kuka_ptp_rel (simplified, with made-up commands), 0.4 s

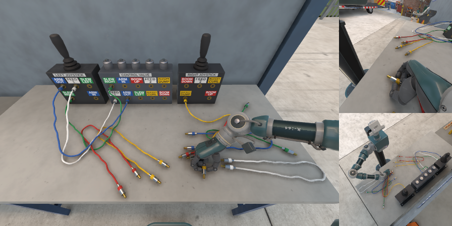R joints 99 64 -125 118 -49 54 128, 311 -135 1, -45 1 -90, 3 100 0, 6, tips 18 33 106, 17 65 108, 6 43 74, -10 40 66, -21 39 60. Torso joints 659. Base. Head 0 47. Camera 132 -4 520, 68 0 -73, 0 -100 0

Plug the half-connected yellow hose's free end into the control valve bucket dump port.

GRIP(3.3)
SET_thumb({thumb_x -0.1, thumb_y 2.3, thumb_z 0.1})
